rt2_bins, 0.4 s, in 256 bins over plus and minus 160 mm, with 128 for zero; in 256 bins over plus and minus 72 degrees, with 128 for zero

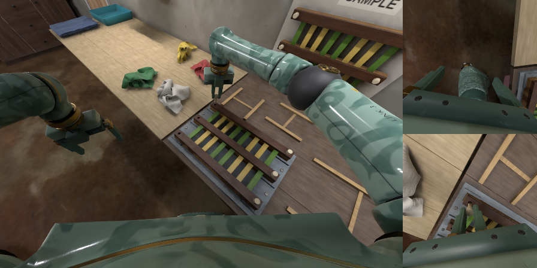R 621 -84 106, 0 -1 -100, -2 -100 1, 16. L 376 323 128, 0 0 -100, 39 -92 0, 110. Base. Camera 153 -2 518, 54 -2 -84, -3 -100 0

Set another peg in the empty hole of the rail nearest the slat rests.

0 128 128 127 128 128 128 255 128 128 128 128 128 128 0 128 128 128
